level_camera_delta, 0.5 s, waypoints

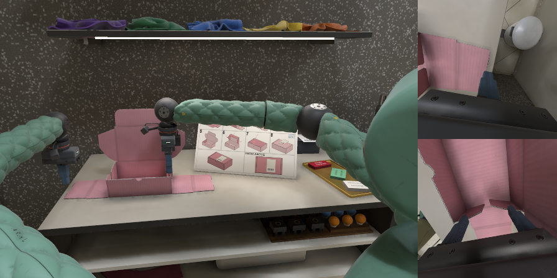R -150 420 950, -1 100 -1, -14 1 99, 88. L -516 455 891, 0 100 0, -100 0 -7, 0. Base. Camera 505, 0 32 95, 100 0 0

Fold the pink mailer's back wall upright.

R500512499500500500501 L493530502500492501501 B500500500
